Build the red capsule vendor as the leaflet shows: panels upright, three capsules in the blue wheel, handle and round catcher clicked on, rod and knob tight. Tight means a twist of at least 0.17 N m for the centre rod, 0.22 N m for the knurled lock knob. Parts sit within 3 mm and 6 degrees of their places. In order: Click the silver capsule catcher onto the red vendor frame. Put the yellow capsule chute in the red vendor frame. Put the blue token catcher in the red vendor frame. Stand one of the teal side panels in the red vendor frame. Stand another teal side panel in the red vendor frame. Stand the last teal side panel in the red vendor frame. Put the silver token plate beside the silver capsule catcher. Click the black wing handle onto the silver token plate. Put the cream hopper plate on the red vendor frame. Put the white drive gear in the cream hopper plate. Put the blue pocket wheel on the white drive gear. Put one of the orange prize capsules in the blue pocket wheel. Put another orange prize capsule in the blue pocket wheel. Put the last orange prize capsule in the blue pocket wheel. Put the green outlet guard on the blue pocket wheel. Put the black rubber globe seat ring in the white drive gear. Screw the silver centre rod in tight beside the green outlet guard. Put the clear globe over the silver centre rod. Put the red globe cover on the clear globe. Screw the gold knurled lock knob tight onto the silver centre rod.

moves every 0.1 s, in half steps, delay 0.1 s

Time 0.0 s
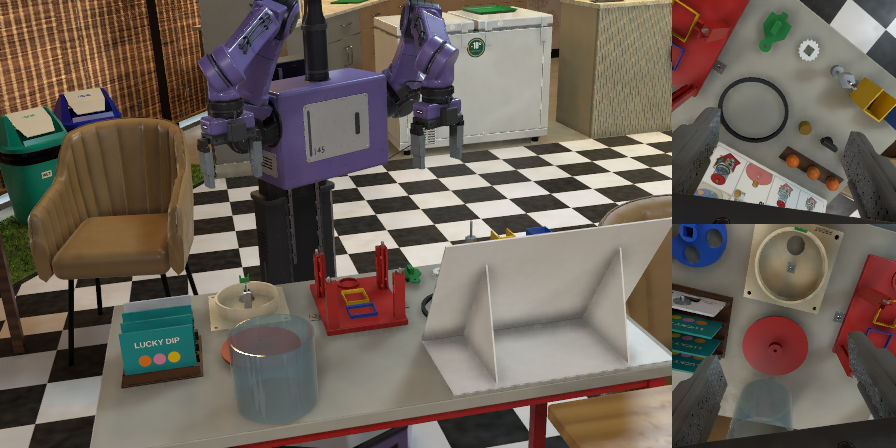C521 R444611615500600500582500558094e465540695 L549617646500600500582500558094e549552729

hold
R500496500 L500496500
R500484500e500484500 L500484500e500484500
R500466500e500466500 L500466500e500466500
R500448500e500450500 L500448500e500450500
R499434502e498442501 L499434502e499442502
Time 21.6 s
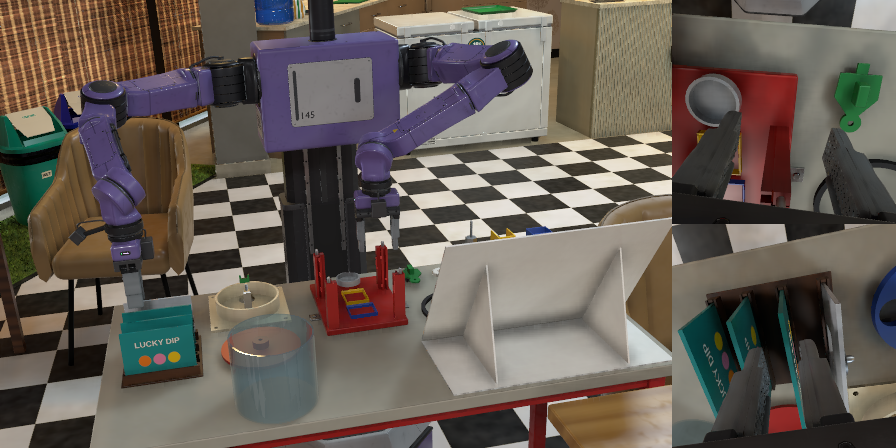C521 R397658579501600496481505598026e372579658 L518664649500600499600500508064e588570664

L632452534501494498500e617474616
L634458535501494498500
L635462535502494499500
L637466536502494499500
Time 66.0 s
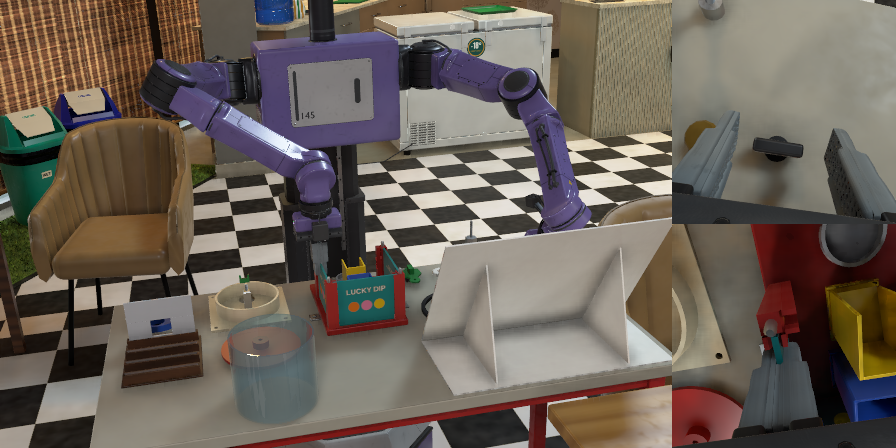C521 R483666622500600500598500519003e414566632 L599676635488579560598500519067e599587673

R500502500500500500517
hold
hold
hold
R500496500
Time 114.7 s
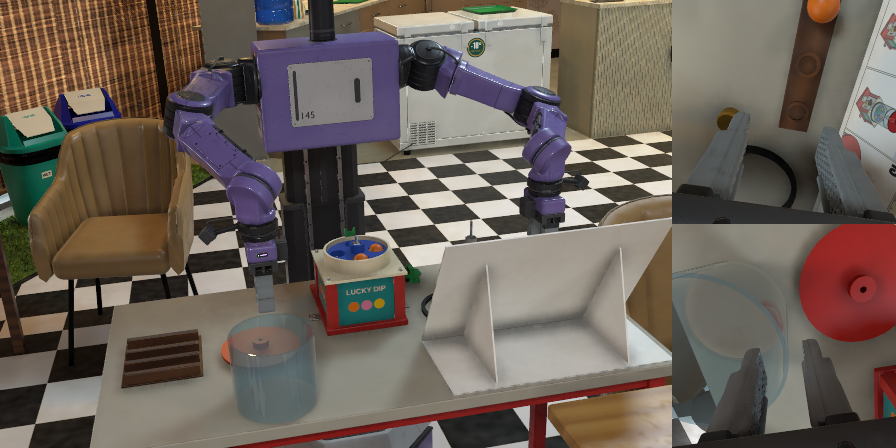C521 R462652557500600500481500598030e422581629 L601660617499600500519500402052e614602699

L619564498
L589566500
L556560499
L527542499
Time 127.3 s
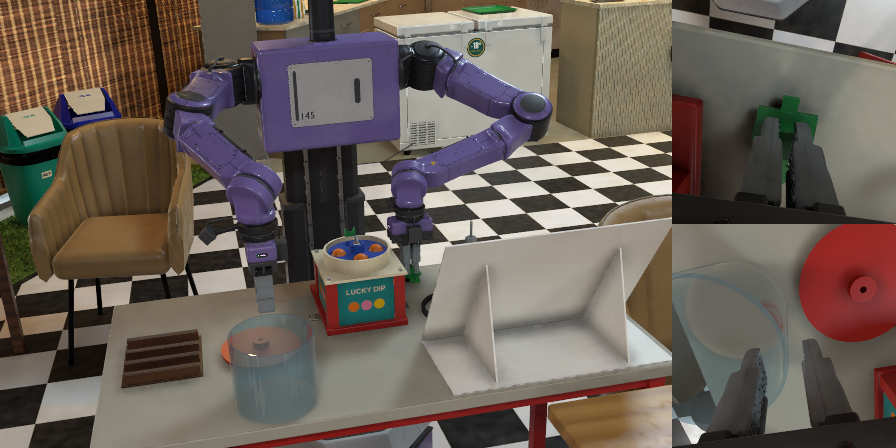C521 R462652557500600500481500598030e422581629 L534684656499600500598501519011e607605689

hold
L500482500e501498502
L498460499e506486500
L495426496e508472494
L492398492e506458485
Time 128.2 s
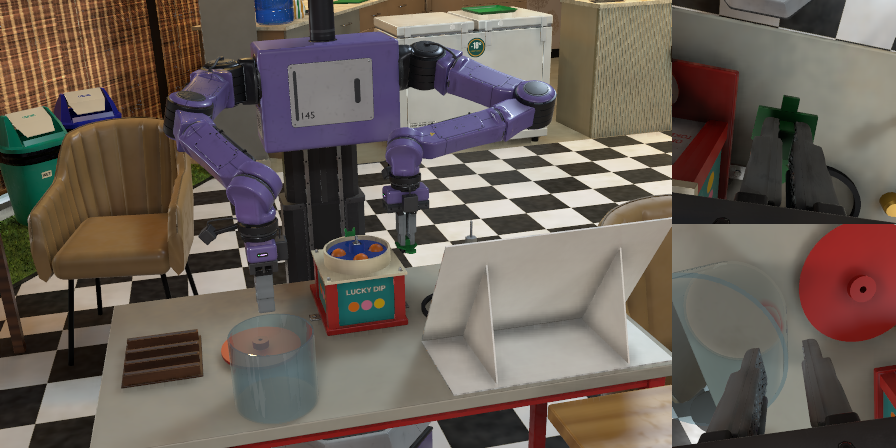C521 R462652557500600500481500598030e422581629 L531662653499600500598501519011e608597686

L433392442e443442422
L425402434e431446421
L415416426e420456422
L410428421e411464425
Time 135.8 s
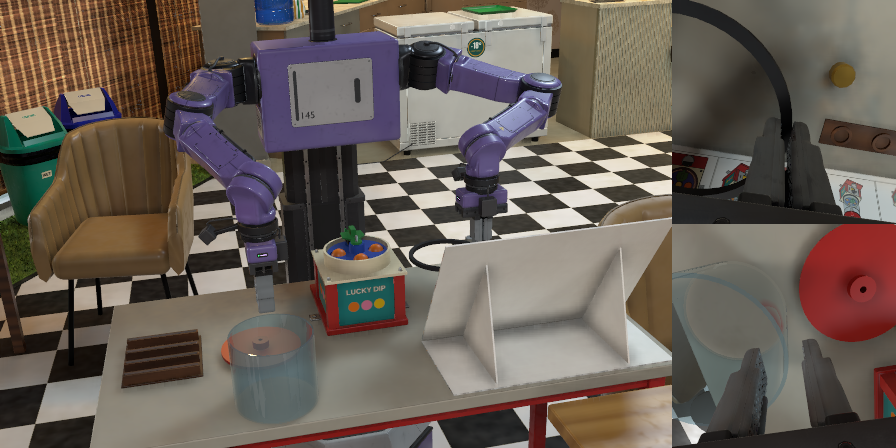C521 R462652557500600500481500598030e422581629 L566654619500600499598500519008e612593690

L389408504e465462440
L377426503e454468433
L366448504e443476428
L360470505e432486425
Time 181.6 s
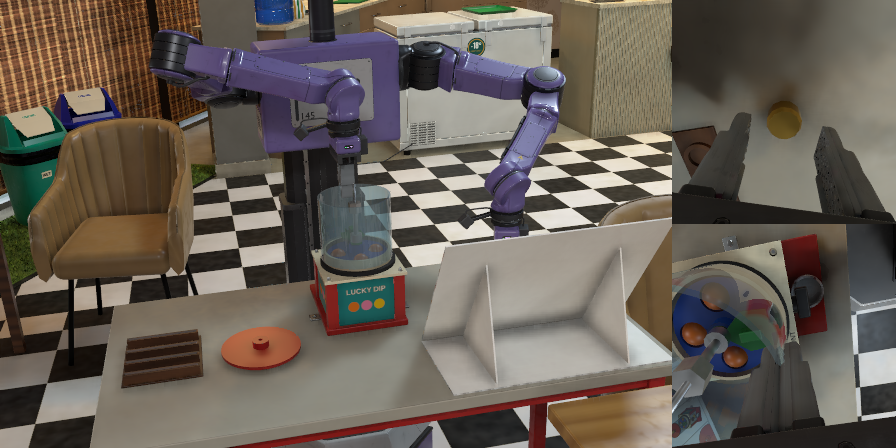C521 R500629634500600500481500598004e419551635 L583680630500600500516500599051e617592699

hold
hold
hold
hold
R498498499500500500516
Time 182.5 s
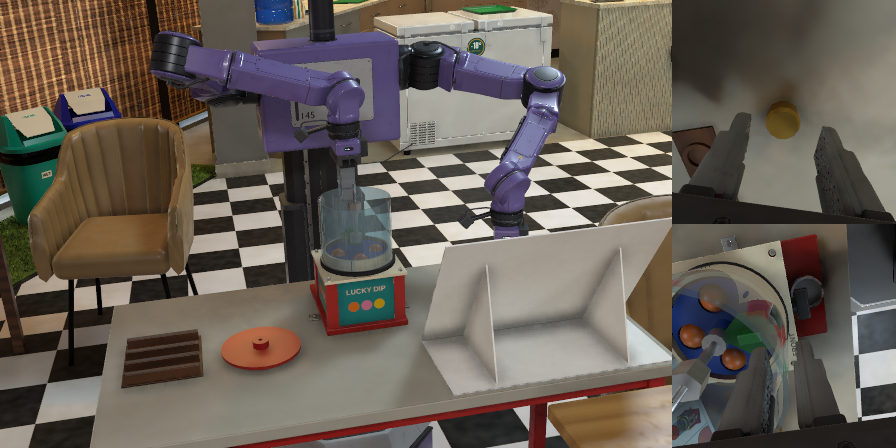C521 R500630635500600500481500598020e419552635 L583680630500600500516500599051e617592699

R500470500
R489448489500500500534
R472434467
R448436440e443490517
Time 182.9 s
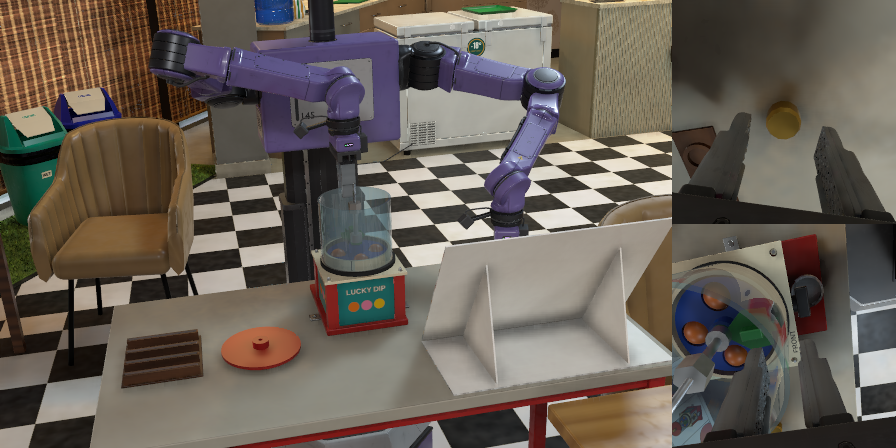C521 R499627634500600500481500598041e418551635 L583680630500600500516500599051e617592699

R427454413e431508516
R412478397e423524514
R404500390e430532512
R402518388e437536511
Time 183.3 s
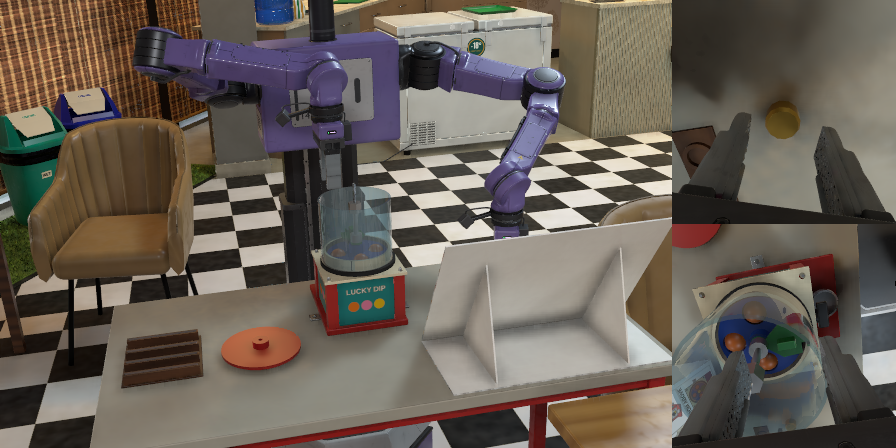C521 R490618623501600500481500598054e408551638 L583680630500600500516500599051e617592700

R404534390e446542508
R407550393e455546506 L500500500
R412564399e464550502
R417580404e473554499
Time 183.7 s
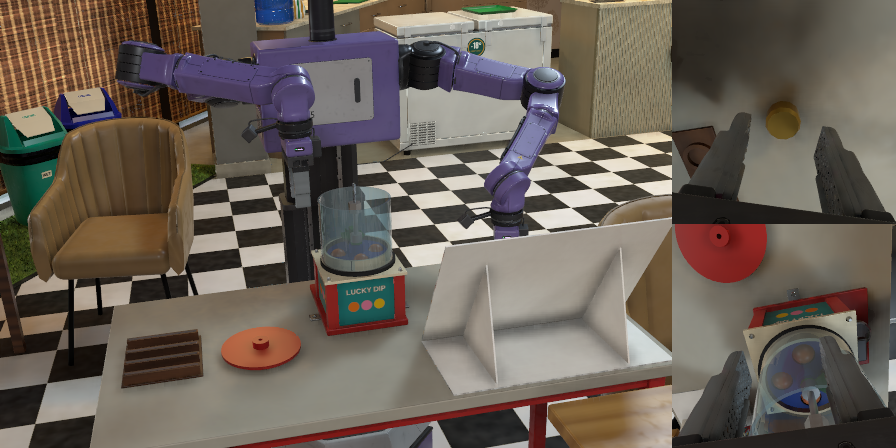C521 R475622606501600501481500598054e399557639 L583680630500600500516500599051e617592699

R423594410e483556495
R433608421498500501500e490560493
R442620432e499564489
R451630443
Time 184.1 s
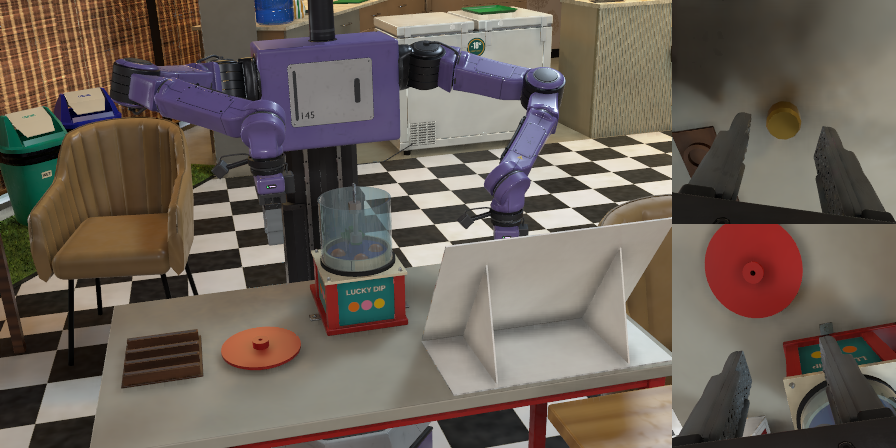C521 R463636591500600501481499598054e396566639 L583680630500600500516500599051e617592699

R461638454
R470642465
R480644476e522566489
R487632486e521566491
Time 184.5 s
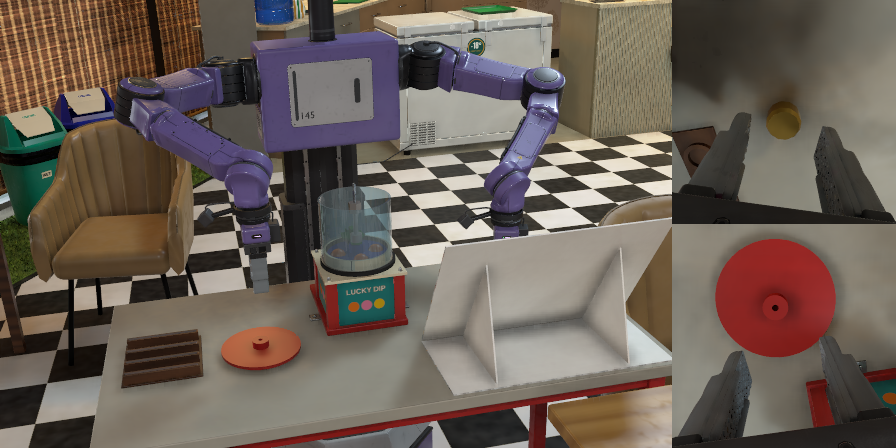C521 R456657583500600501481499598054e397575637 L583680630500600500516500599051e617592699

R495610495
R499576498
R502542499
hold
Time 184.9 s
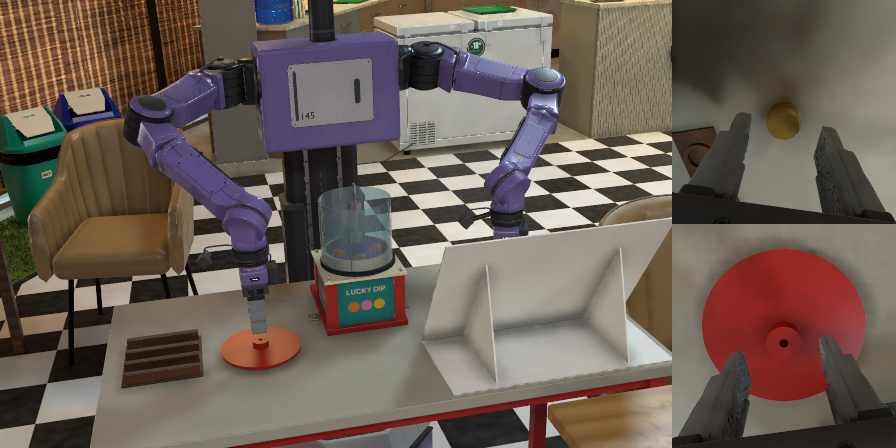C521 R454675581500600500481500598054e401585635 L583680630500600500516500599051e617592699

hold
hold
hold
R501518502
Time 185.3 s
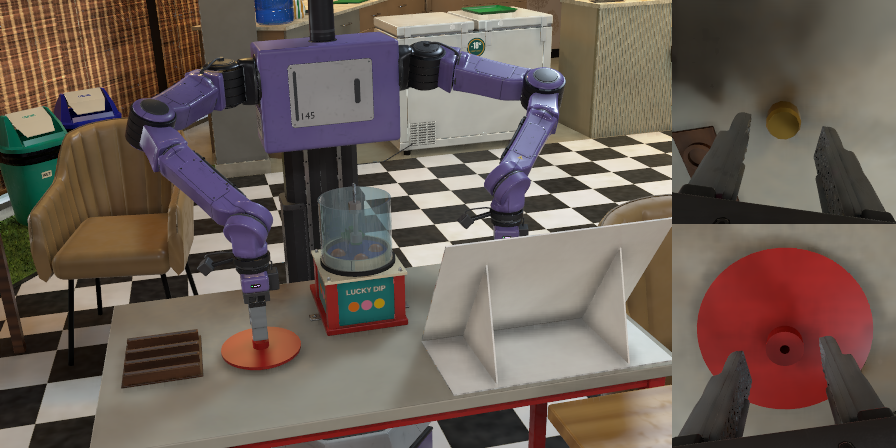C521 R454677581500600500481500598054e401586635 L583680630500600500516500599051e617592699

R501534502
R501544502
R502542501
R500530500
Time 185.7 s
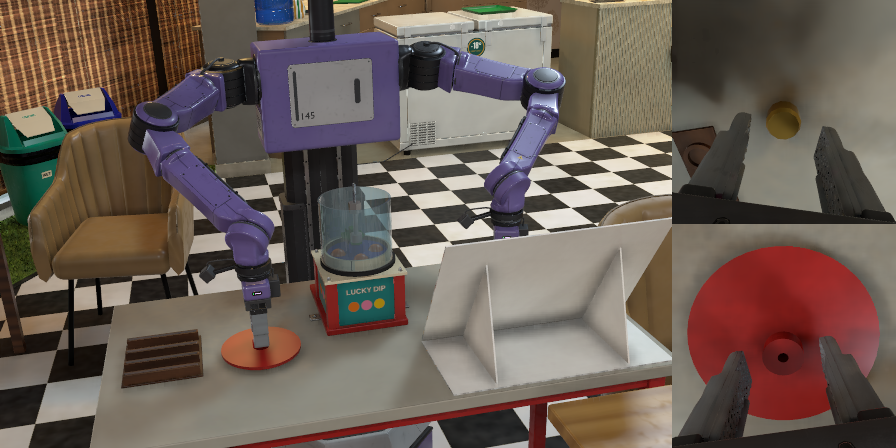C521 R454682581500600500481500598054e403587635 L583680630500600500516500599051e617592699

hold
hold
hold
hold
R500500500500500500460
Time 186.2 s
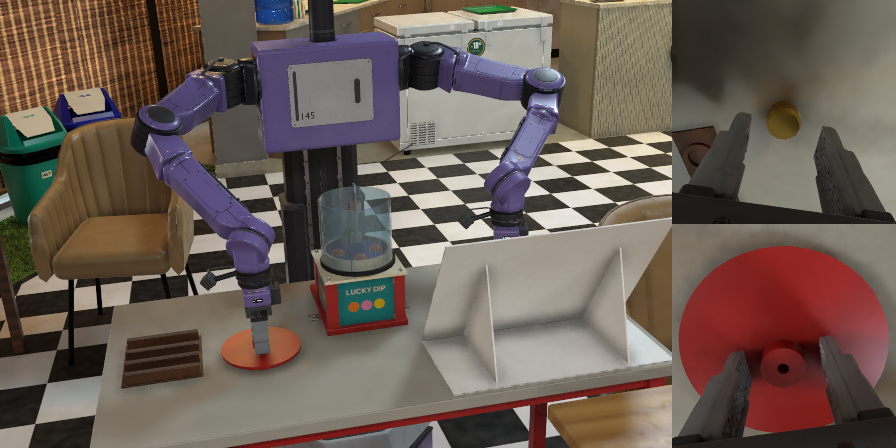C521 R454685581500600500481500598054e404589634 L583680630500600500516500599051e617592699

R500500500500500500460
R500500500500500500460
R500500500500500500490
R500500500500500500490
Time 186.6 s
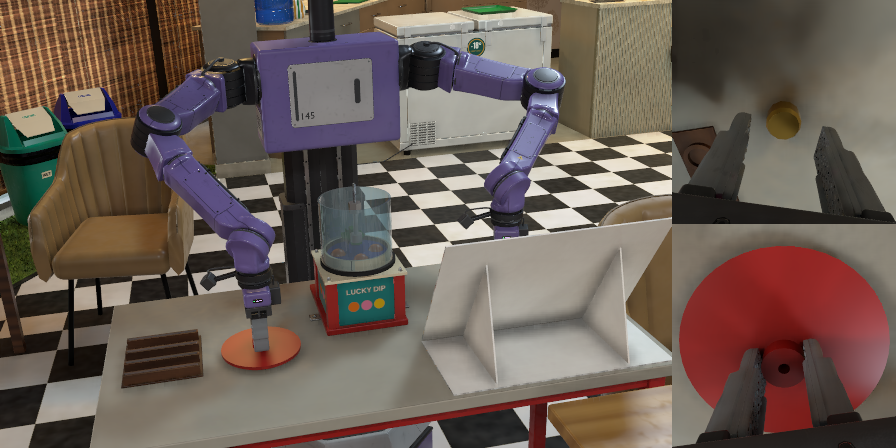C521 R454685581500600500481500598031e404589634 L583680630500600500516500599051e617592699

R500500500500500500490
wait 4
R500480500
R502456501
R502416501e476462506
R505384505e466450511
R508362508
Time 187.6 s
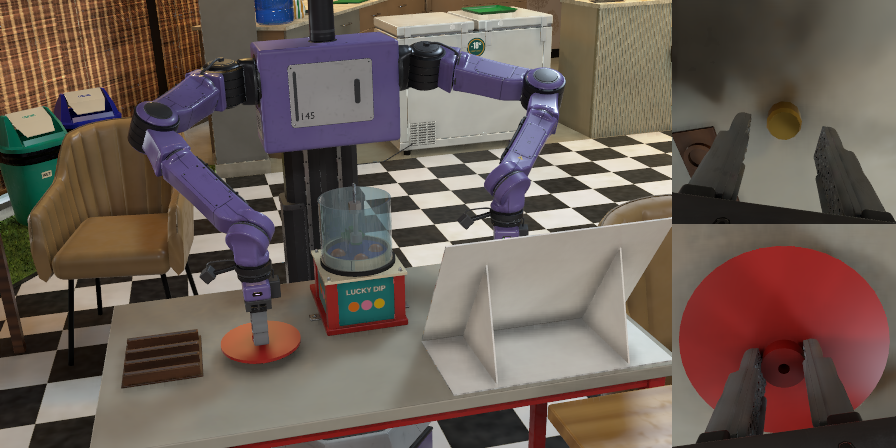C521 R454680581500600500481500598031e402586635 L583680630500600500516500599051e617592699

R513354512
R522350517
R528352520e487432511
R538354527e495436509
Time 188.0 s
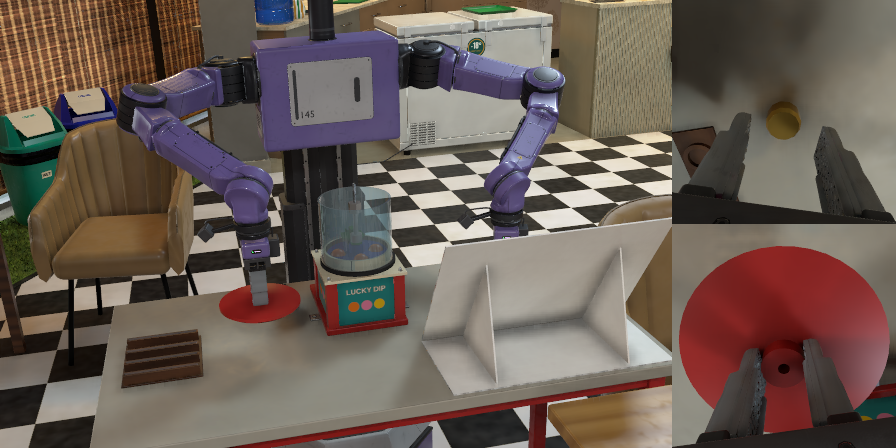C521 R456658582500600499481501598031e397576637 L583680630500600500516500599051e617592699

R545356533e502442507
R553362540
R562368546
R572376553
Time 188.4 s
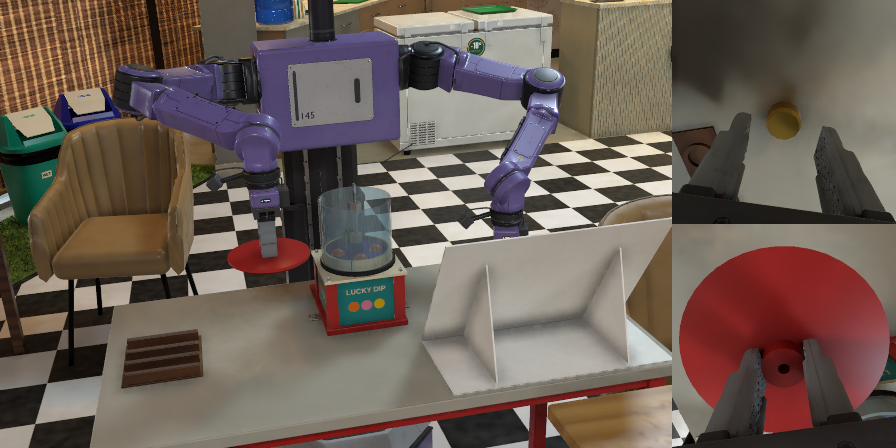C521 R463636587500600499481501598031e397566638 L583680630500600500516500599051e617592699

R581384560
R591396567e548436501
R598408573e556442499
R607422579e565448497
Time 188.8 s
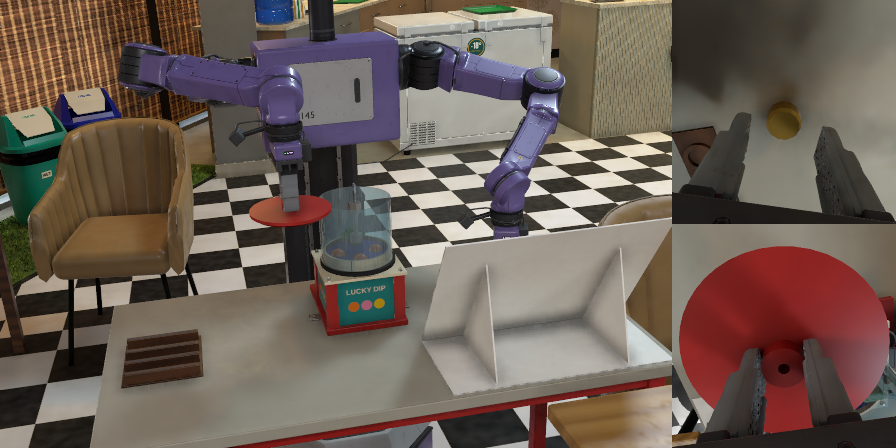C521 R474617596500600499481501598031e402556638 L583680630500600500516500599051e617592699

R612438583e571452497
R615458586
R612480583
R588506566
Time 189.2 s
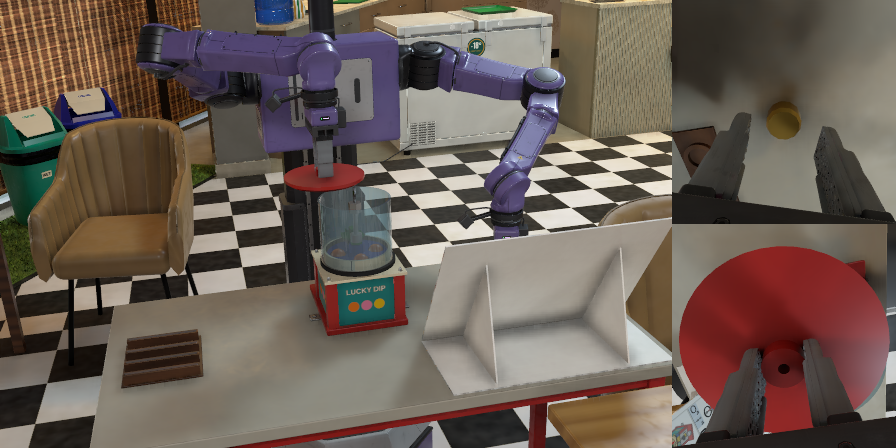C521 R492606608500600499481501598031e413548638 L583680630500600500516500599051e617592699

R559526543
R529528523
hold
hold
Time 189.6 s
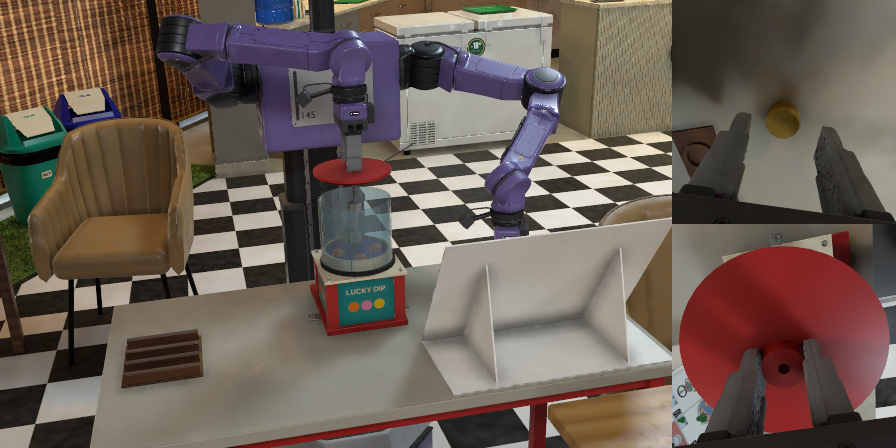C521 R503609617499600500481500598031e422545637 L583680630500600500516500599051e617592699

hold
hold
hold
R499508498
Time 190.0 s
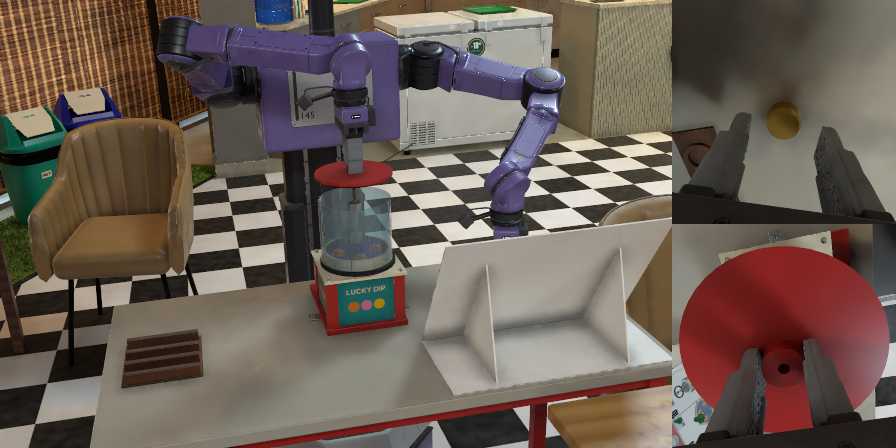C521 R504610617500600500481500598031e422546637 L583680630500600500516500599051e617592699

R499518498e498516493
R498524499
R500522500
R500514500
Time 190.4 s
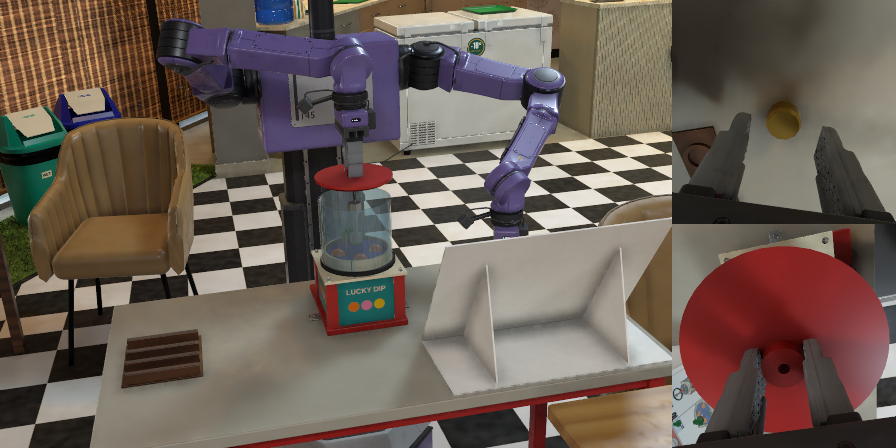C521 R503612617500600500481500598031e422547636 L583680630500600500516500599051e617592699

hold
hold
hold
hold
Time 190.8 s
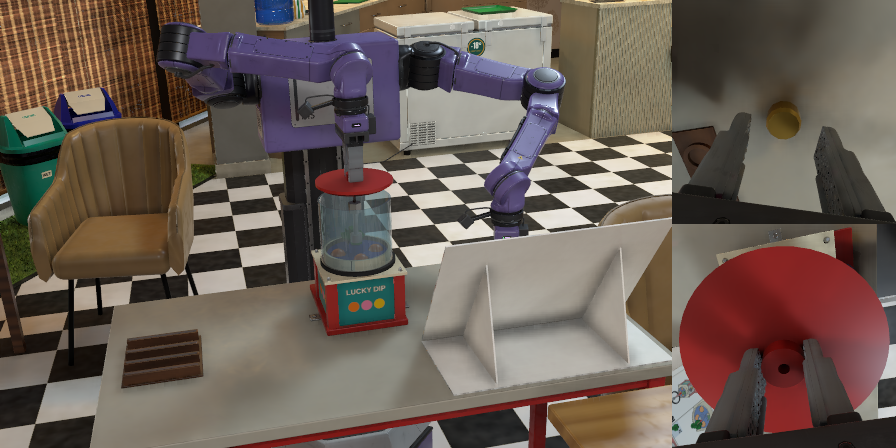C521 R503614617500600500481500598031e422548636 L583680630500600500516500599051e617592699

R500510500 L500518500
R500522500 L500534500
R500534500 L500546500
R500536500 L500544500
R499526502 L500532500
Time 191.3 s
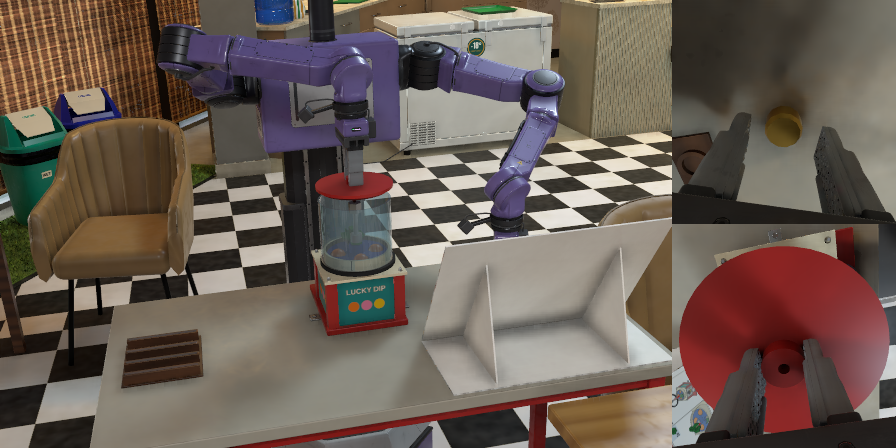C521 R503616617500600500481500598031e423549635 L583684630500600500516500599051e616594698

hold
hold
hold
hold
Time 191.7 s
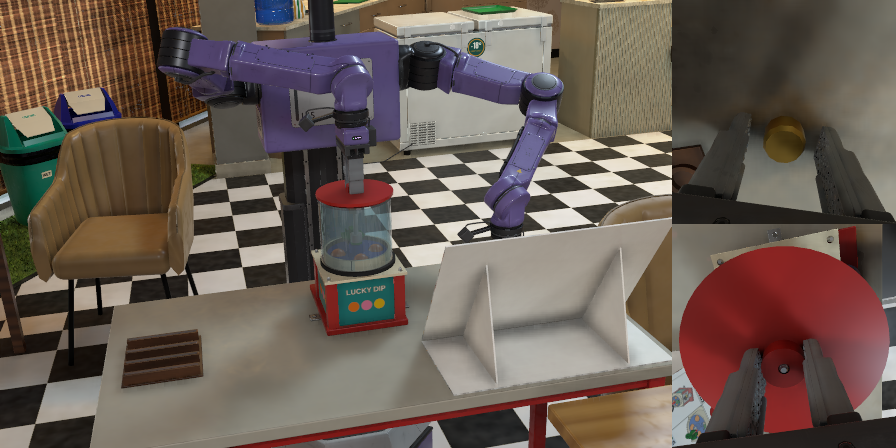C521 R503620617500600500481500598031e423551635 L583688630500600500516500599051e615595697

L500500500498500499460
L500500500498500499460
L500500500500500500461
hold
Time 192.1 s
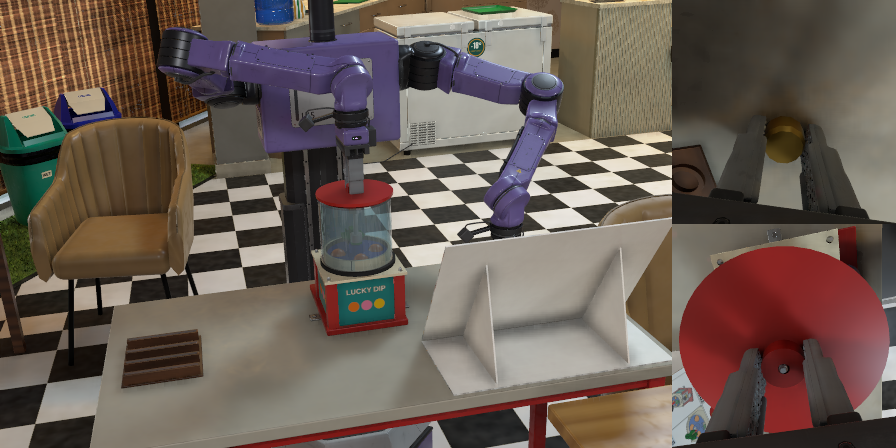C521 R503620617500600500481500598031e423551635 L583688630500600500516500599029e615595698

hold
hold
R498504499
R499508498
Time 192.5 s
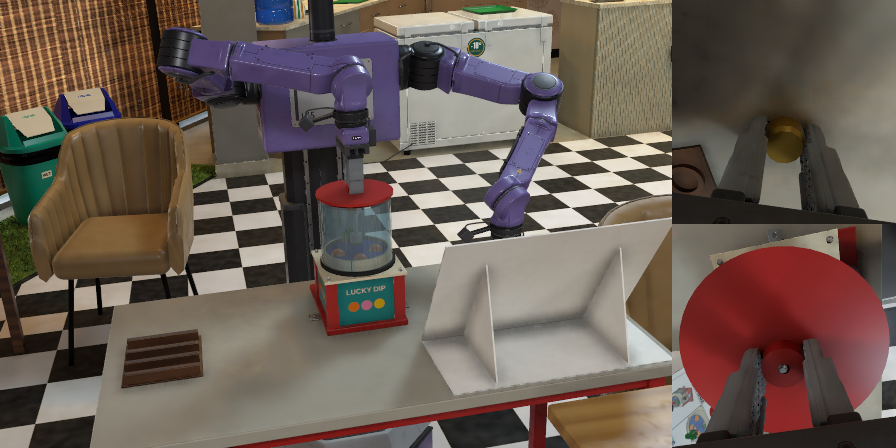C521 R503620617500600500481500598031e423551635 L583688630500600500516500599028e615595697

R498514499
R500514500
R500512500
R500510500
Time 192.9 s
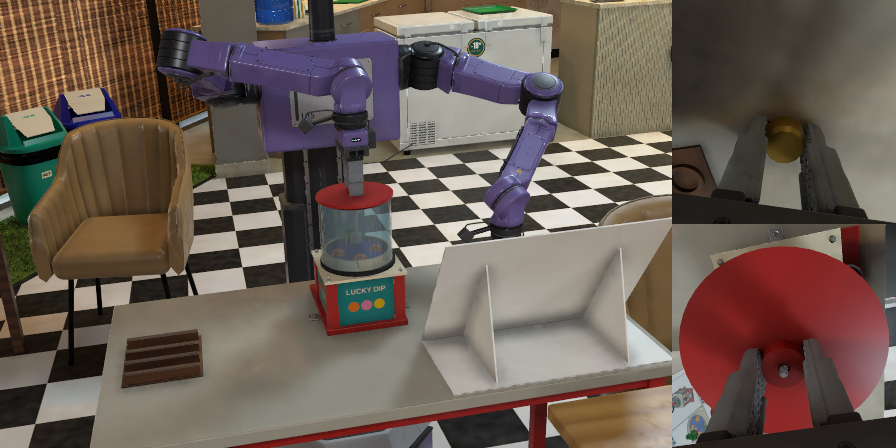C521 R503621617500600498481502598031e422551635 L583688630500600500516500599028e615595697

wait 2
R498498499503500503500
R498490499505500505500
R498488499504500507500
R500488500502500507500 L500500500
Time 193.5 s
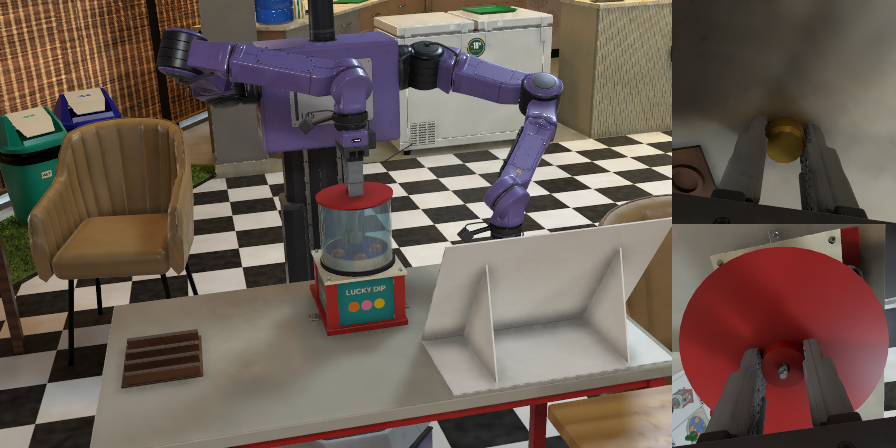C521 R503621617499600499481501598031e423551635 L583688630500600500516500599028e615595697

hold
hold
hold
hold
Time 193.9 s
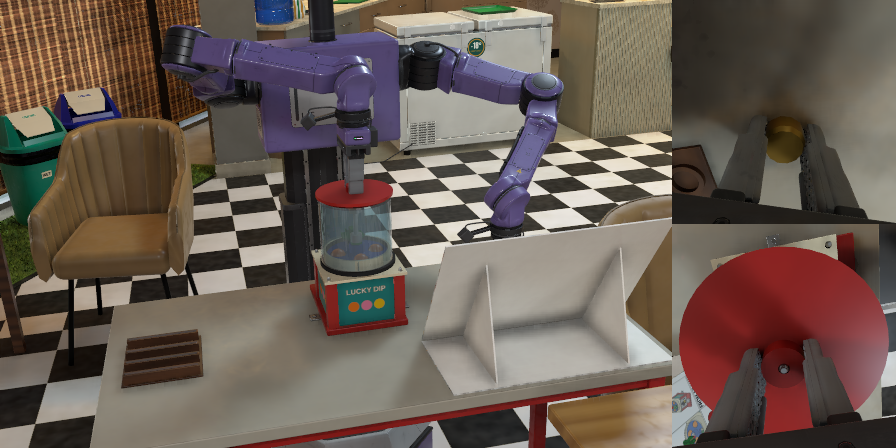C521 R503620617496600500481499598031e425550635 L583688630500600500516500599028e615595697

R498504501e497508497
R498508501
R498514501
R500514500
R500512500
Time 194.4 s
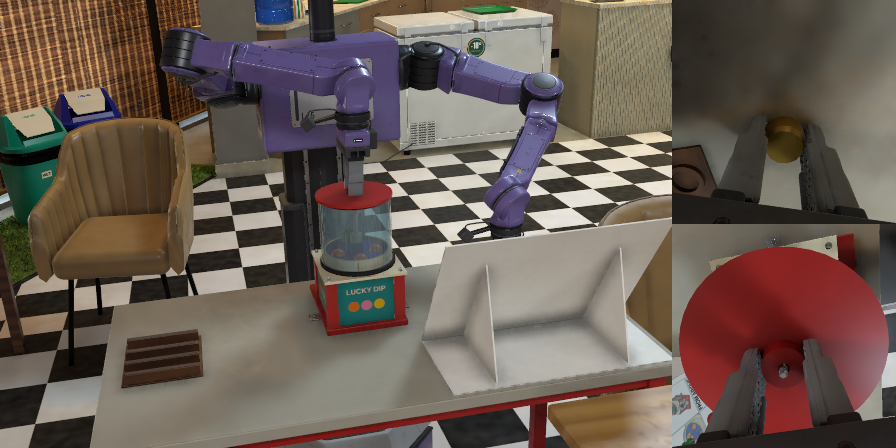C521 R503621617496600500481499598031e424551635 L583688630500600500516500599028e615595697

hold
hold
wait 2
R499502502500500500517
hold
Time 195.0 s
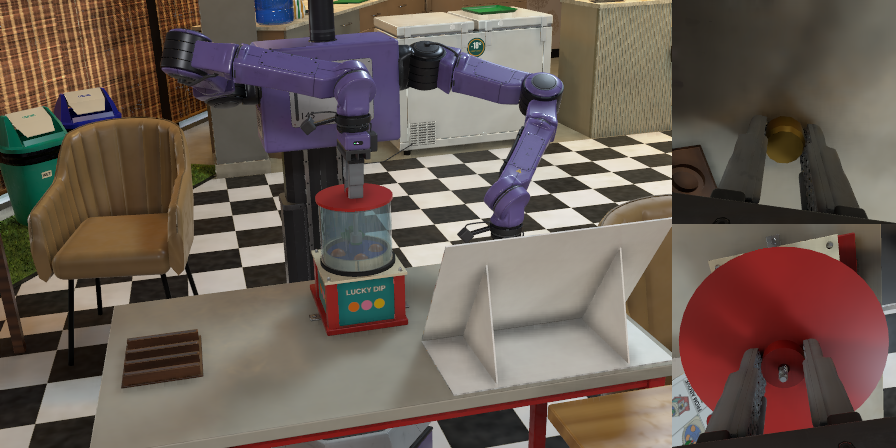C521 R503622617496600500481499598031e424551634 L583688630500600500516500599028e615595697

hold
R500500500
R500496500 L500496500
R498480499 L500482500
R492462498 L498458499
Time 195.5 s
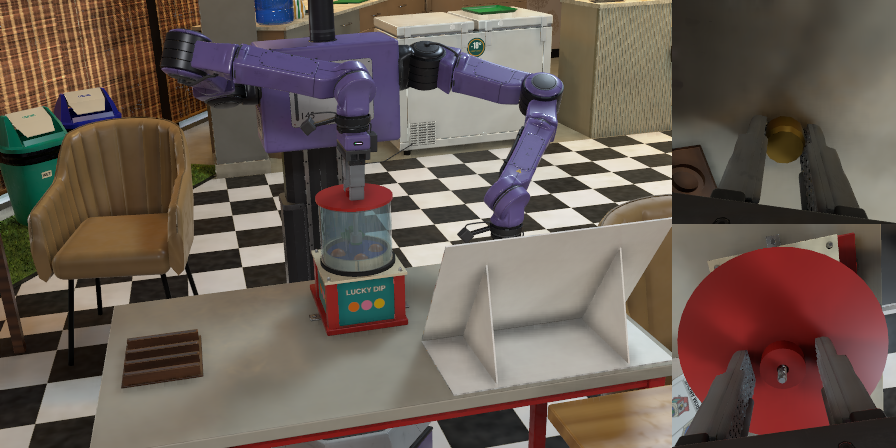C521 R503622617496600500481499598048e424551634 L583688630500600500516500599028e615595698

R458450495e457482513 L488424499e511476513
R420450490e420486519 L474396497e511468511
R383458486499500498500e389496527 L454378493e508464502
R364472483e374504536 L438372491e501462488
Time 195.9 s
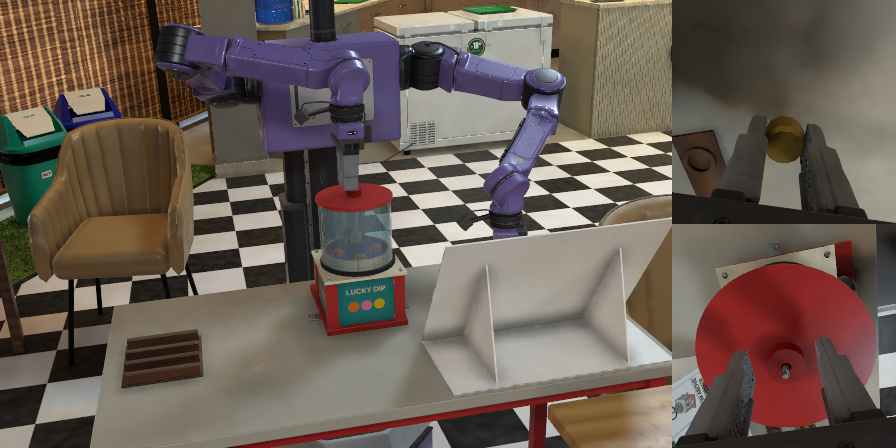C521 R498616616496600500481499598048e419549636 L582679630500600500516500599028e617592699

R354482480e370514543 L425374487e494462476
R352488480501500498500e372524550 L416378487e487462463
R354492480e378530558 L413382486e482460453
R360494482501500498500e390534561 L406386486e475458447
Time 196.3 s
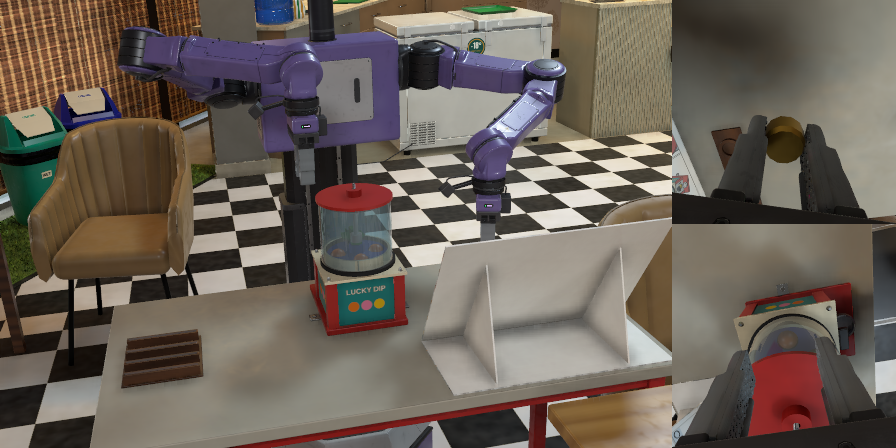C521 R477612613498600499481500598048e399550642 L571659628500600500516500599028e617586696

R380496485e412532555 L402388485e469456441
R408496489 L399392484e463454438
R441498494 L397394484e454448433
L395398483e448434434
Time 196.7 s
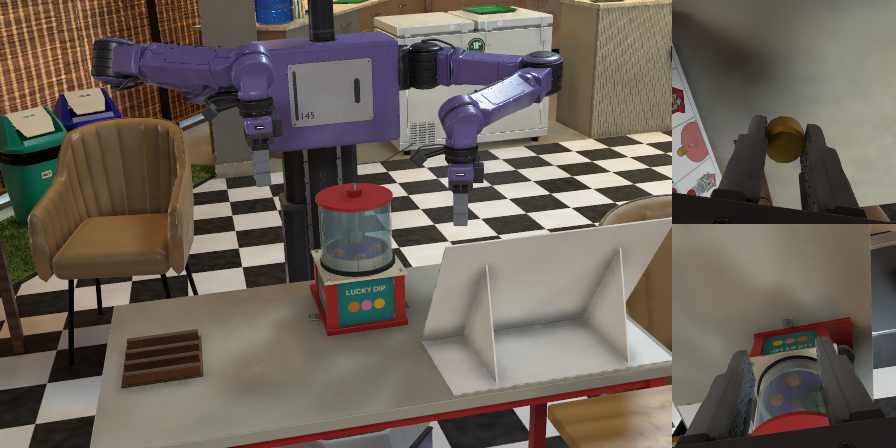C521 R457611611500600499481501598048e383555651 L556641626500600500516500599028e612579688

L393402483e439410437
L391402482e427390442
L388404484e416378452
L386406483e404374463
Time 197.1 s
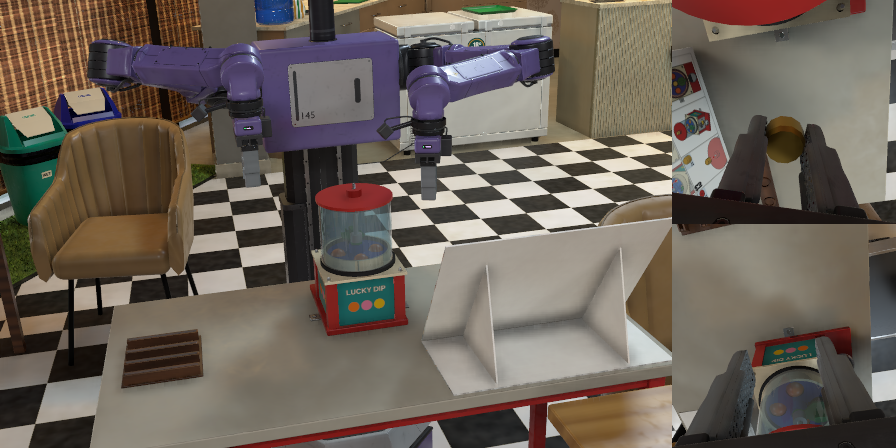C521 R454611610499600500481500598048e381556653 L539625623500600500516500599028e603567677

L384410482e392374472
R500500500 L383414482e383380482
L381420481e372390491
L383432482e369406499
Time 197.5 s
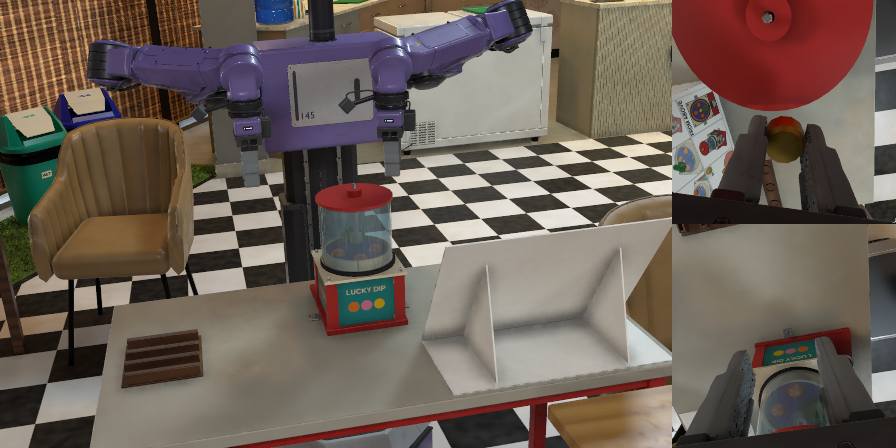C521 R453611610499600500481500598048e381556652 L521611620500600501516499599028e587547671

L407462485e391432503
L437492489e422458503
L469510493e458480503
L488510497
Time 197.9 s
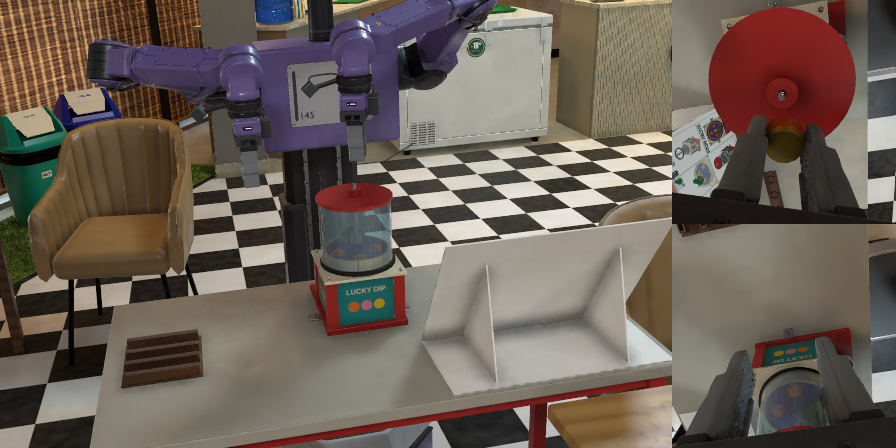C521 R453611610499600500481500598048e381556652 L505603617501600501516499599028e568535671

hold
hold
hold
hold
